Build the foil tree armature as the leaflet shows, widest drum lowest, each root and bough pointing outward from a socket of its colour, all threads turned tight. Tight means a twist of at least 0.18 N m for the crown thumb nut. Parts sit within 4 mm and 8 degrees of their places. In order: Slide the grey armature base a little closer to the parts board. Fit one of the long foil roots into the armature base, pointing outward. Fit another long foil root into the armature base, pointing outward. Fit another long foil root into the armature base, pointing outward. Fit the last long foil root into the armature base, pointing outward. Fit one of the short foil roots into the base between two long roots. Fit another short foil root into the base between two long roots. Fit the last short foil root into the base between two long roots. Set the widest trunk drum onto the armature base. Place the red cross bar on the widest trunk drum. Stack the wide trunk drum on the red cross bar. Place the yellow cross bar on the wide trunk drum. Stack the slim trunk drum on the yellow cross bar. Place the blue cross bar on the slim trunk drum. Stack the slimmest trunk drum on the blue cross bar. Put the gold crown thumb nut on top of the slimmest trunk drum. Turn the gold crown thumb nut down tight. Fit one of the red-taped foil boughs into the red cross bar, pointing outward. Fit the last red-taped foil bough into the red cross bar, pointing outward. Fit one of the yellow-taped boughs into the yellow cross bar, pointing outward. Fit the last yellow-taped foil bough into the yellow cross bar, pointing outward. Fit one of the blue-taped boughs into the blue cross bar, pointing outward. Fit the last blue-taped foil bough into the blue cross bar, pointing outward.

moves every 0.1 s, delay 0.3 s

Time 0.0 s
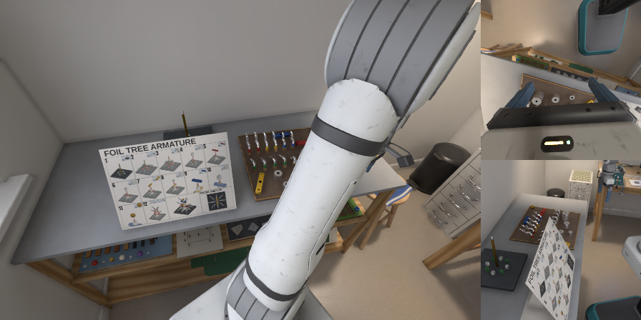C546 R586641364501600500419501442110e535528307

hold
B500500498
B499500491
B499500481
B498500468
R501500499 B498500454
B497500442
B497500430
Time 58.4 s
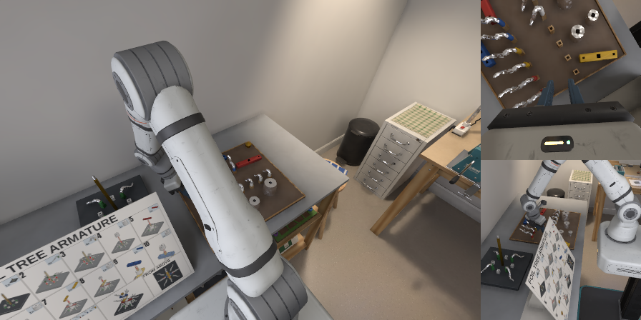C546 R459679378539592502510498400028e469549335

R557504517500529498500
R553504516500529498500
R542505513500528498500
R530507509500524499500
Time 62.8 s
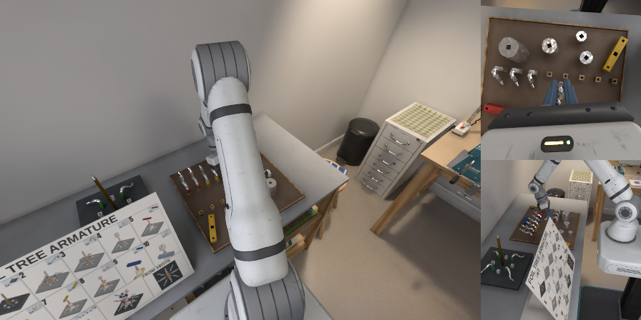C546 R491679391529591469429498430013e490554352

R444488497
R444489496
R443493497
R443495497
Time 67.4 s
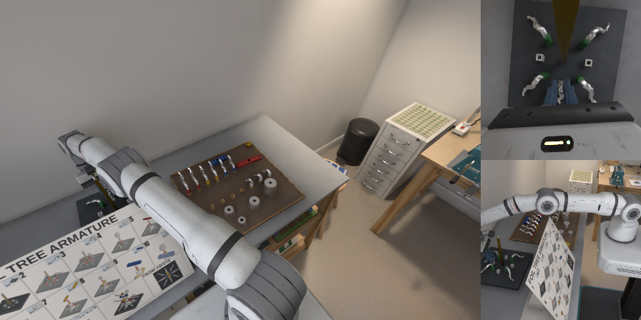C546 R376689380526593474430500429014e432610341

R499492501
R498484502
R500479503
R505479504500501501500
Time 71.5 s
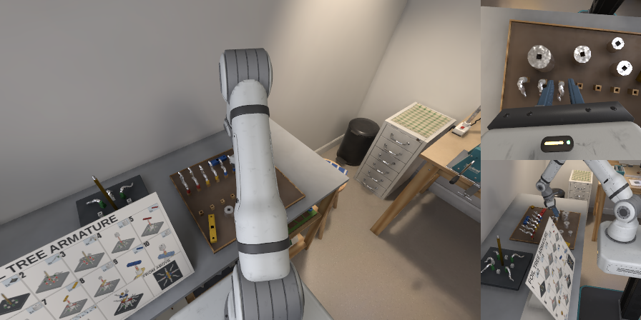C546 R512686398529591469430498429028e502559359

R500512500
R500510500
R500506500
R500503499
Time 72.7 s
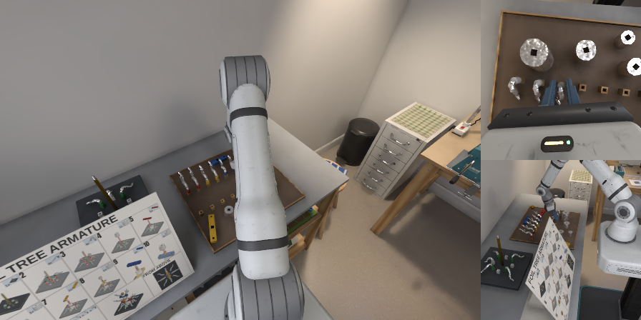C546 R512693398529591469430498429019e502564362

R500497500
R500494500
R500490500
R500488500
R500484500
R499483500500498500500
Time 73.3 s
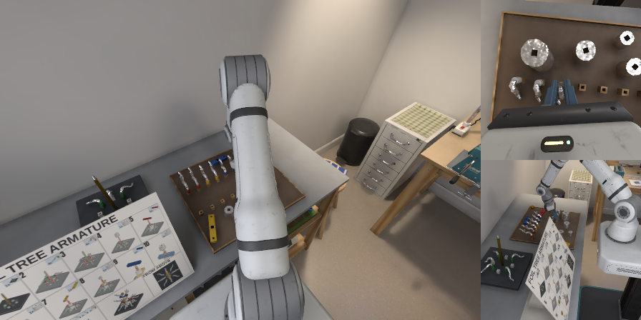C546 R512692398529591469430498429013e502563362

R496487499500491501500
R492493498499483501500
R482496494498475502500
R472496491498470503500
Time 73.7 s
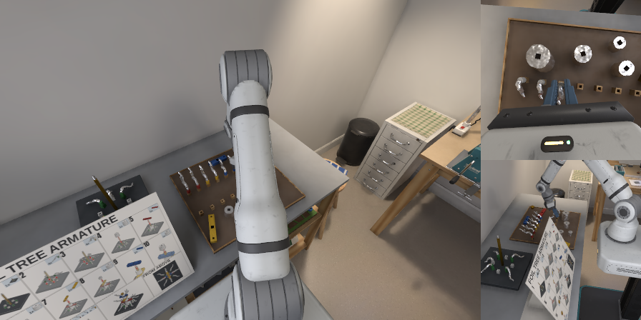C546 R512686398529591470430498429013e502560359

R463496487498468503500
R459496485498467503500
R455496485498467504500
R453496484498468504500
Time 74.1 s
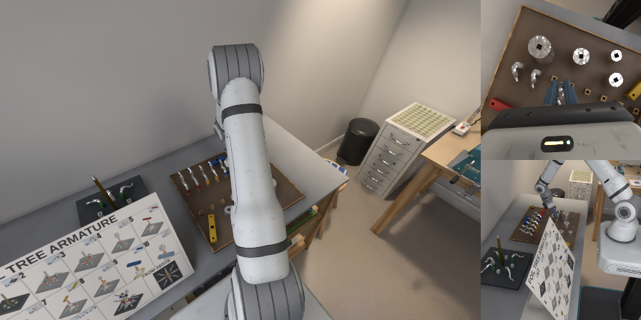C546 R505684396535591478455495411013e496556355

R451497483499468504500
R450497483499468504500
R449496482498467503500
R449496482498468503500
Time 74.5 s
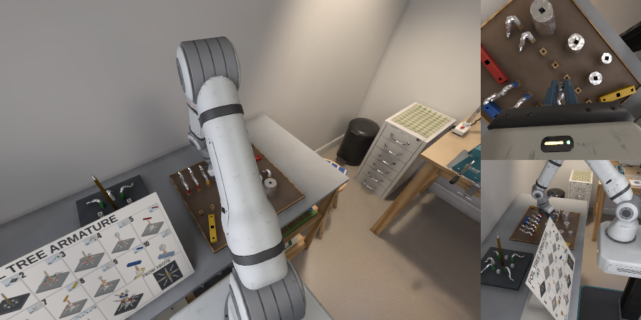C546 R488682390538592492500492400013e485551347

R449496482499468503500
R449497482499468504500
R449497482499467504500
R449497482499468504500
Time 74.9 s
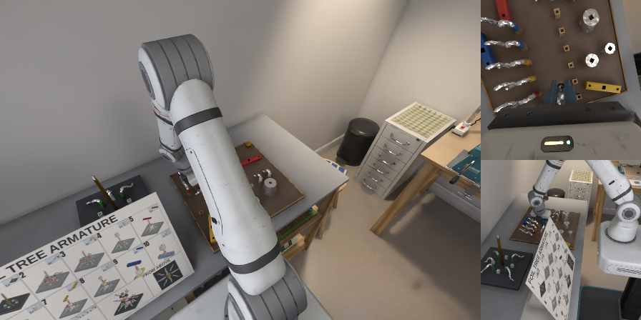C546 R467681383534594507544490411013e474547337

R449496482499468503500
R449497481500468503500
R448497482500467503500
R449497482500467503500
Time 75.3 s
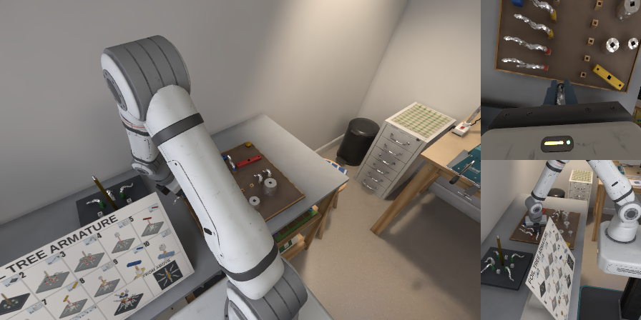C546 R446680375524595519579492440013e467545328

R449498483500468504500
R450499483501468504500
R451500484502468503500
R453501486502467503500
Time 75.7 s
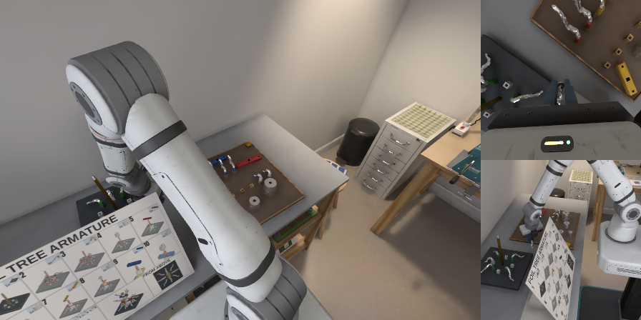C546 R425678368510596527598495481013e461545320

R455503489502467503500
R459504493503468504500
R467506496503470504500
R477508497503472503500
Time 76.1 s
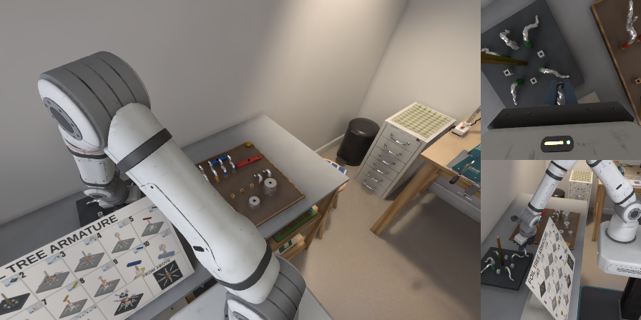C546 R406678361493595530597499526013e455546315

R488509499503480502500
R495510499502489501500
R499507499
hold
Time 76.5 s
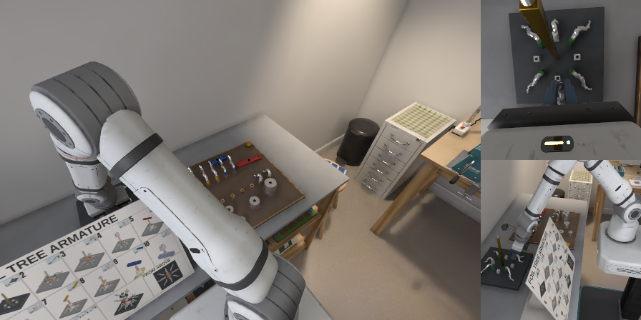C546 R392681358477593527577500564013e451550316

hold
hold
hold
R499501502
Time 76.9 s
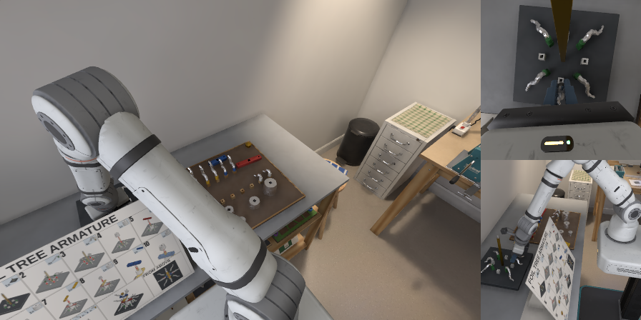C546 R390684358474593527571500571013e450551317

R497501503500500501500
R496502504
R497503503
R498503502
R499503501
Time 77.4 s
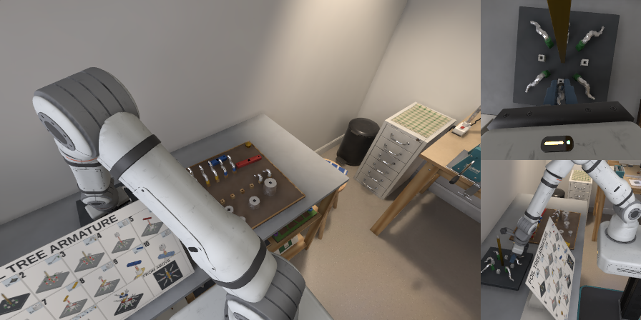C546 R390684359473592527571500571013e450552317

R499503500
R500504500
R500504500
R500504500
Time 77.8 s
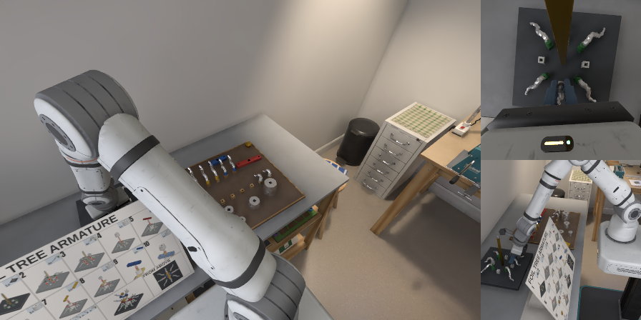C546 R389685360473592527571500571013e449553318

R500504500
R500504500
hold
hold
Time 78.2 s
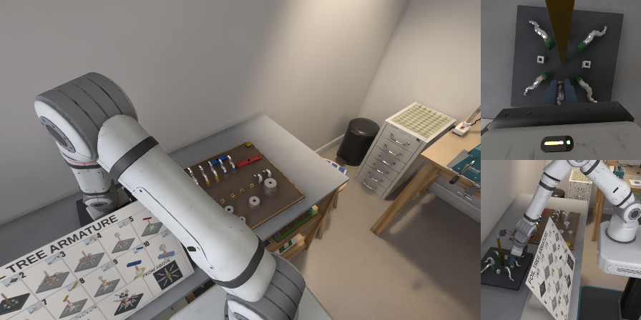C546 R389687360473592527571500571013e448554318

hold
R500502500
R500504500
R500505500
R500504500500500500512
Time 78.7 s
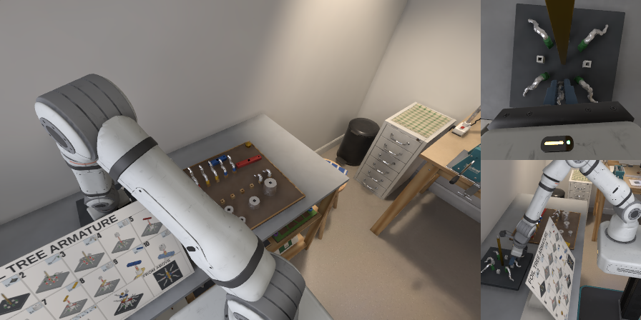C546 R389688360473592527571500571013e447555319

hold
hold
hold
R501498500
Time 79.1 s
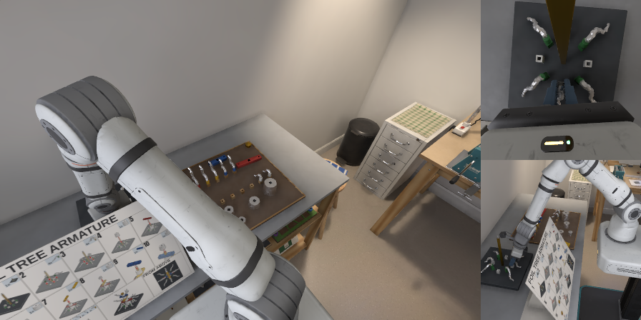C546 R389689360473592527571500571013e447556319

R502492498
R503486497
R504482497500504500500
R507482498500509499500
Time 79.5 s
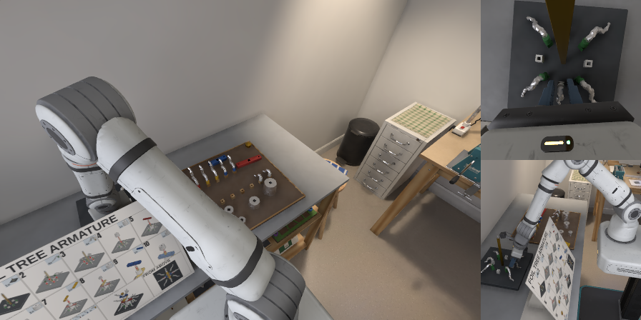C546 R389690360473592527571500571025e446556319

R513483502500517498500
R521484506499524497500
R530486511499529496500
R538490514500531496500
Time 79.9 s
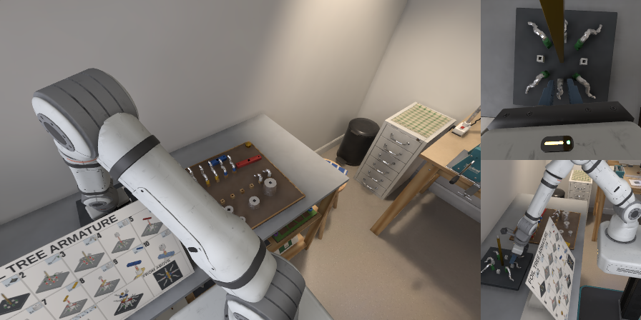C546 R391684359475593528574500567025e450551317

R545494517501531495500
R549497518501531495500
R551498519501531495500
R552499519501531496500
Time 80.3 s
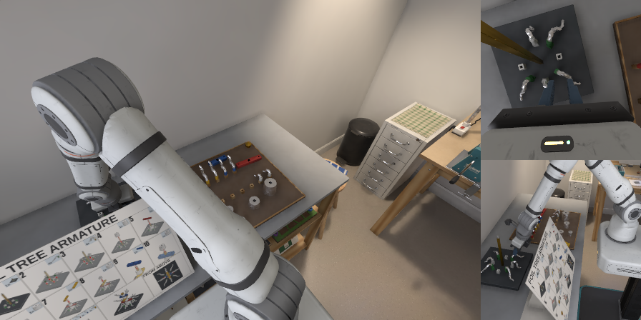C546 R402678363490594534594497535025e454547315

R553500519502531496500
R554501519502532495503
R554501519502531495500
R554501519502531495500
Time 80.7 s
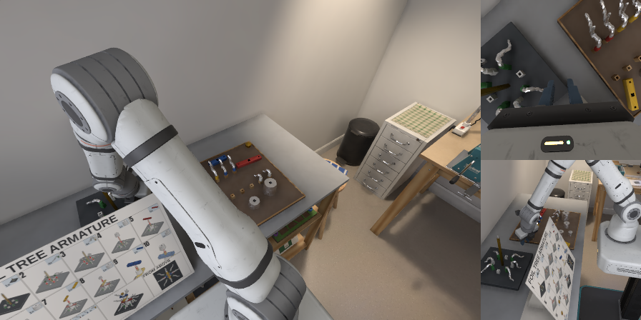C546 R419677369508593535600492498025e458546319

R554501519502531496500
R554501519503531496500
R554501518503531495500
R555501518503531495500
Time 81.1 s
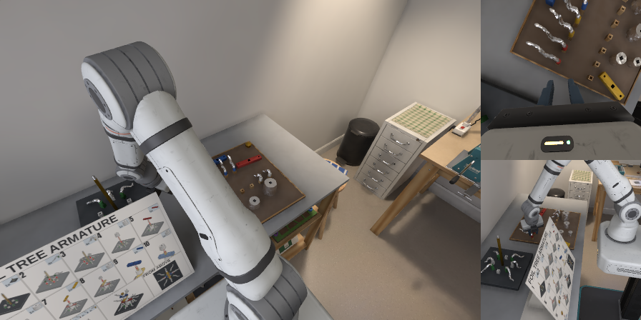C546 R444678378530591528586487451028e463547326

R554501518502531495500
R554501519503531496500
R554501518503531496500
R553501517503531495500
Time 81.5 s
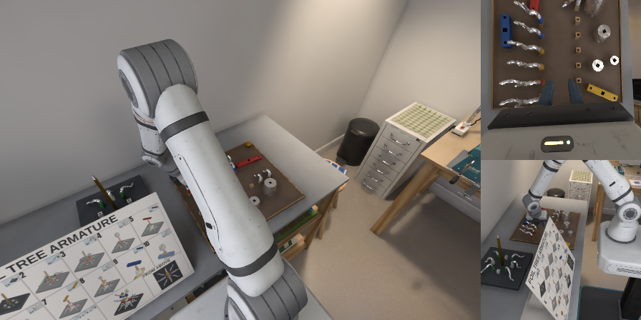C546 R466678386545588515556485419028e470549336

R552502517503531495500
R552502517503530495500
R551502516504530496500
R549502515504531496500
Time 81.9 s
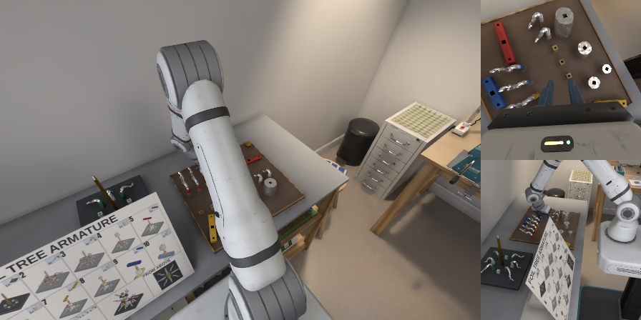C546 R485679393551586499521486403028e480553347

R544503514503531496500
R539504513503530496500
R531505510503528496500
R522506507503526496500
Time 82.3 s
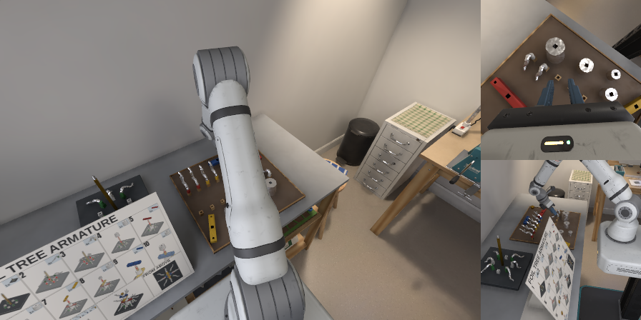C546 R508680400551583478472492404028e493558357

R511509504502518497500
R504511501501510498500
R500508499500504499500
hold
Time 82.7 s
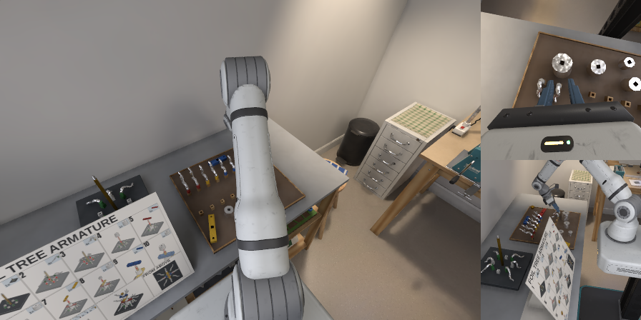C546 R521682404543582462437497423028e503565364

hold
hold
hold
R501504500
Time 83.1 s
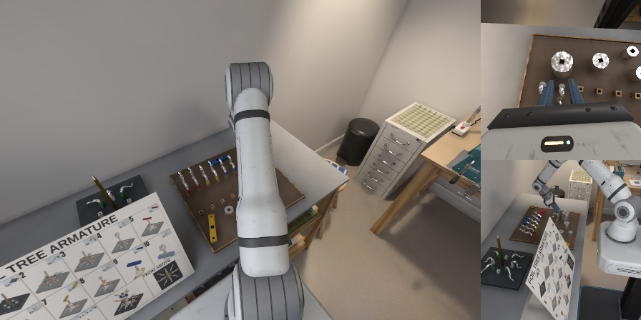C546 R522685405540582459429499429028e504569366

R501509499
R501514499
R500514499
R500513499
R500510499
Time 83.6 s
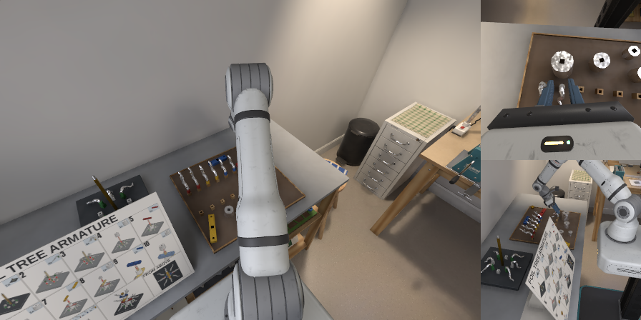C546 R522686405540582459429499429028e504570367

R500507500
R500503500
R500501500
hold
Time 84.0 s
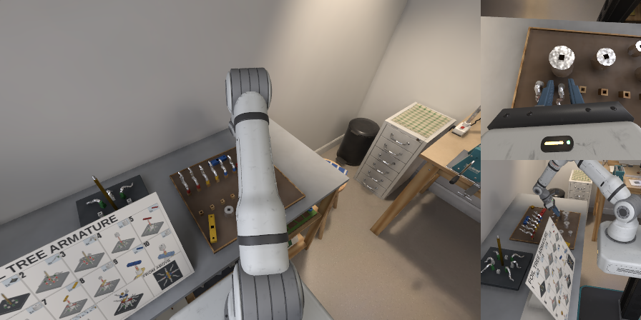C546 R522692404540582459429499429028e504573368

R500500500501500500483
hold
hold
hold
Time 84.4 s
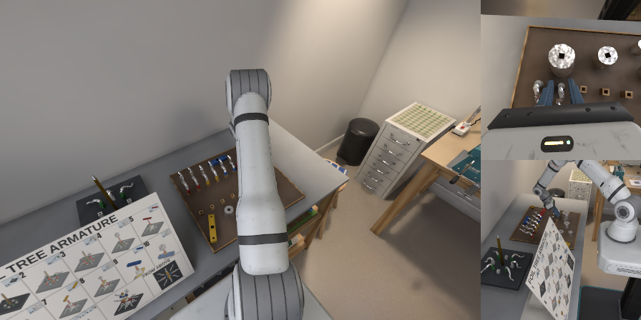C546 R522693404540582459429499429028e504574369

hold
hold
R500497500
R500493500
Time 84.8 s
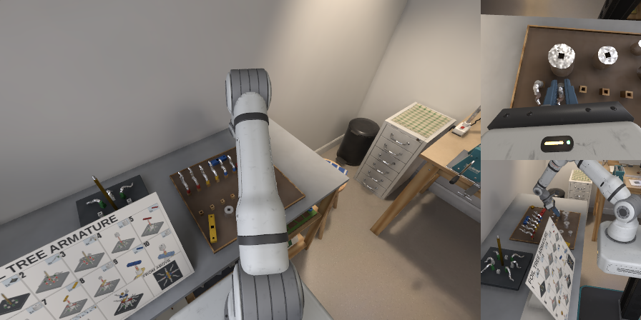C546 R522693404540582459429499429013e504573369

R500490500
R500488500
R500485501
R499482501500501500500
R494483499501506500500
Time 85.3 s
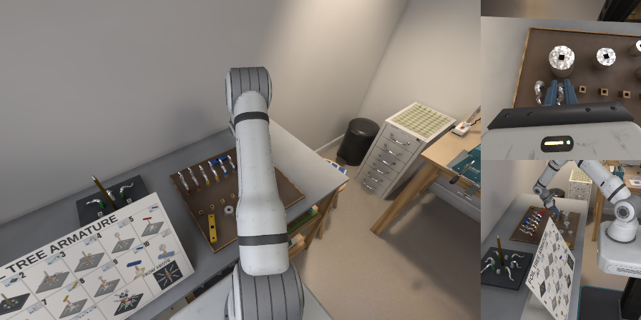C546 R522690404540582459429500429013e504572368

R487486497501511501500
R474487496502516501500
R461486494502519500500
R450486492503520500500
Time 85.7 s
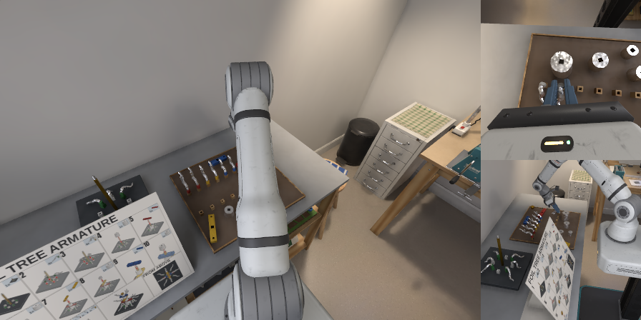C546 R522684404539582459427500431013e504568365

R446486491503520500500
R444486491502519501500
R443486490502519501500
R443487491502519501500
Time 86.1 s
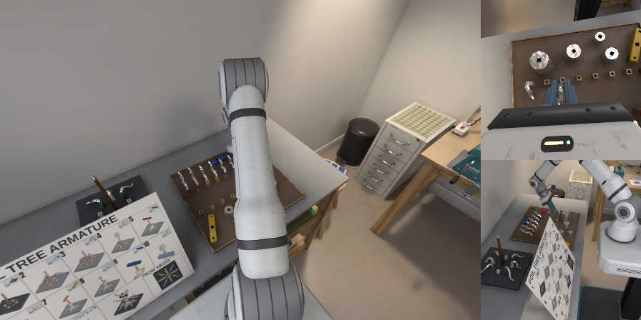C546 R507679402528584453413501451013e500565363

R443487491502519500500
R443489491502518501500
R442490491502518501500
R442492491501518501500
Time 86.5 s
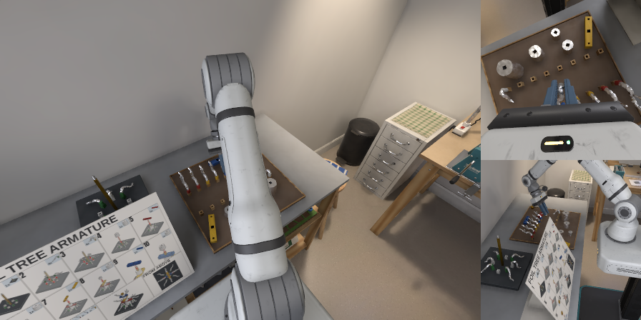C546 R485673398514586451403502475013e493561359

R442494492501519501500
R442499493501519501500
R442501492501518501500
R442505492500518502500
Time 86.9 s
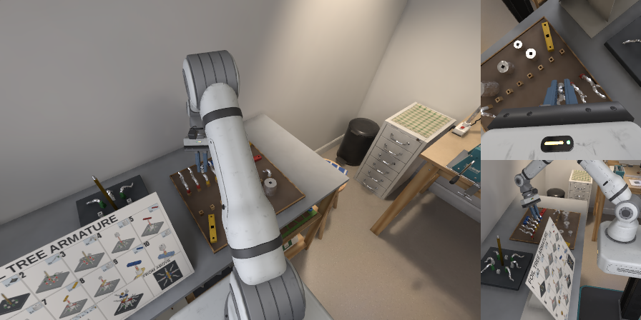C546 R461669394502587451400502500013e485559355

R442507492499519502500
R443510491499519502500
R443512490499519501500
R444514489499519501500
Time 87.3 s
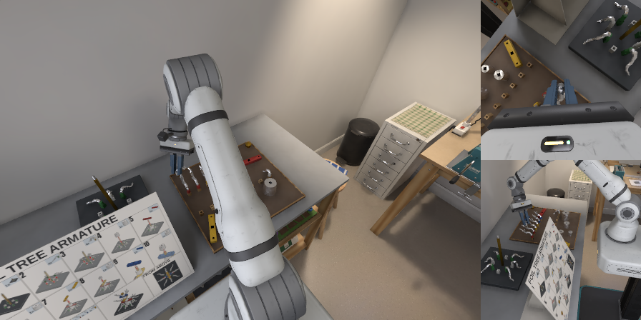C546 R438669391488588453403501525013e477561353

R446517488499519502500
R451519485499519502500
R457520484498518501500
R470518485499513501500
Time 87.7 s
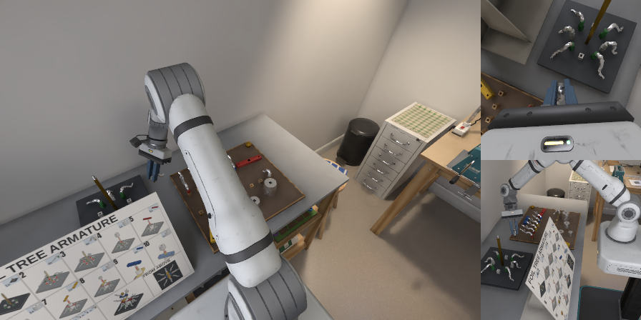C546 R415674387475586456413500550013e468565351

R481515488499508501500
R492508493
R498503497500501500500
hold
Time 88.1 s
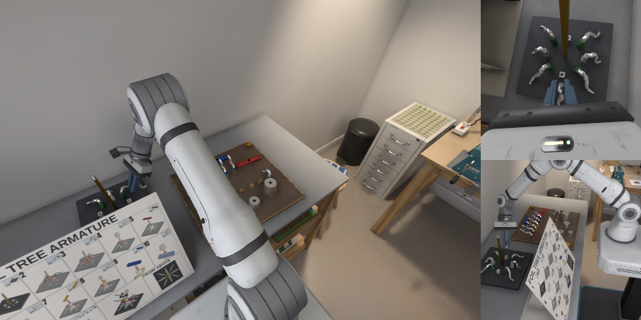C546 R399680381465585461426500567013e460568349

hold
hold
hold
R497501497
R494501494
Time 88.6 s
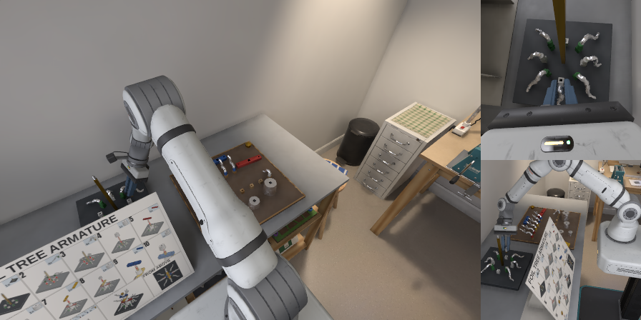C546 R395683379463585462429500571013e459569348

R494502493501500500500
R495503494
R497503496
R498503498
R499503499
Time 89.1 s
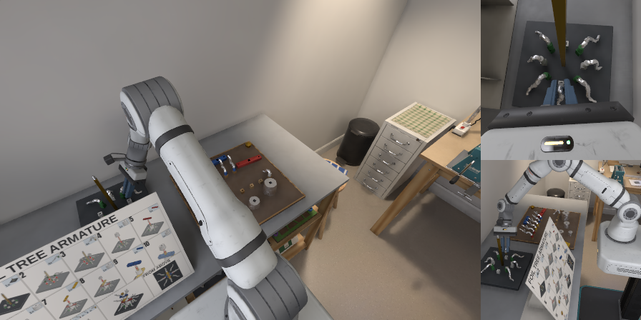C546 R394684377463585463429500571013e458569347

R500504500
R500504500
R500504500
R500504500
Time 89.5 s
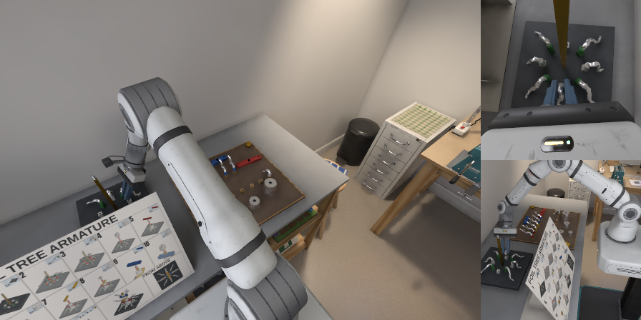C546 R393685376462585463429499571013e457570347

R500504500
R500502500
hold
hold
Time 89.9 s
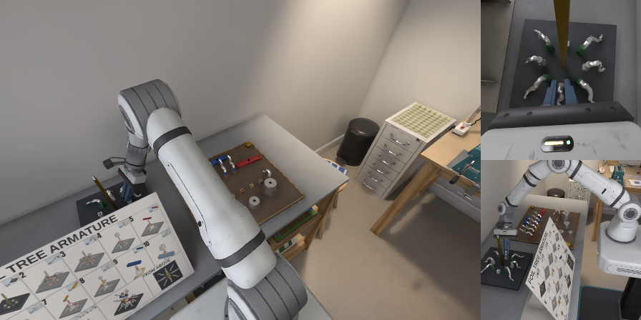C546 R393687376462585463429499570013e456571347

R500503500
R500505500
R500505500
R500503500500500500512
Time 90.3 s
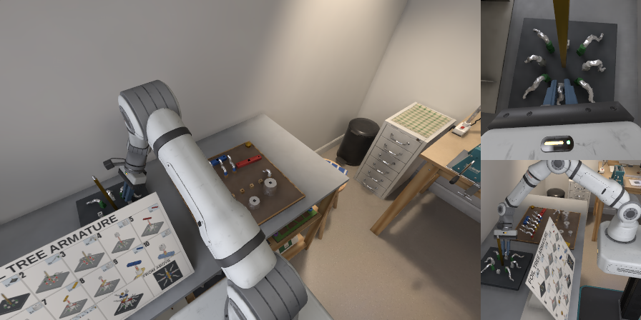C546 R393688376462585463429499571013e456571347

hold
R501501500
hold
hold
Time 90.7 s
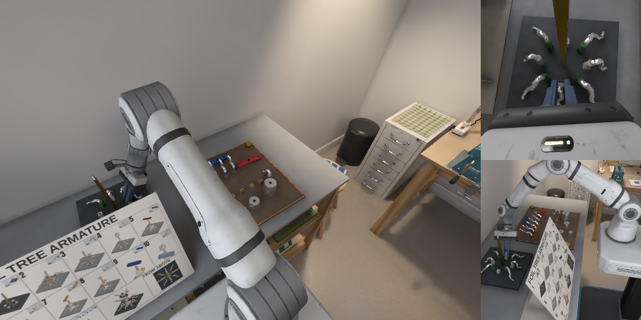C546 R392689376462585463429499571013e456572348

hold
R500498500
R502492502
R505484504500499500500
R508480506500496500500
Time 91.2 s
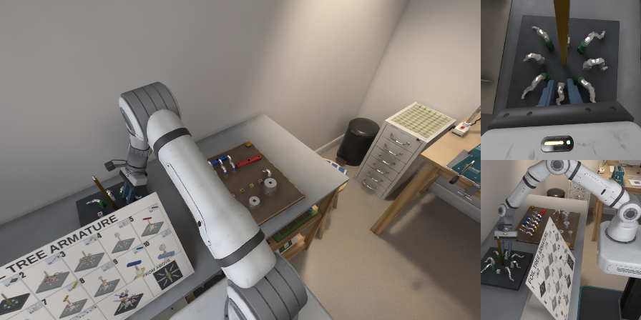C546 R393690376462585463429499571025e456572348

R512480506501493501500
R525482508501488501500
R539484509501484500500
R551487510500481500500
